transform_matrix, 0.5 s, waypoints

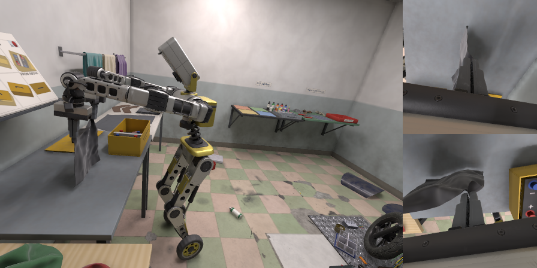R 549 33 1092, 11 9 -99, -31 -94 -12, 2. L 611 227 1080, 10 -3 -99, 95 -28 10, 2. Base. Camera 492 1041 1400, -45 -82 -35, -89 44 13
right matrix: 0.944 -0.313 0.109 0.549 -0.323 -0.942 0.088 0.033 0.076 -0.119 -0.990 1.092; gripper: 0.002
left matrix: 0.285 0.953 0.099 0.611 0.959 -0.283 -0.035 0.227 -0.005 0.105 -0.994 1.080; gripper: 0.002
base: 0.000 0.000 0.000

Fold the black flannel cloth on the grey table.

right matrix: 0.943 -0.313 0.108 0.529 -0.323 -0.942 0.088 0.037 0.075 -0.118 -0.990 1.072; gripper: 0.005
left matrix: 0.287 0.954 0.083 0.591 0.958 -0.285 -0.039 0.231 -0.014 0.091 -0.996 1.060; gripper: 0.003
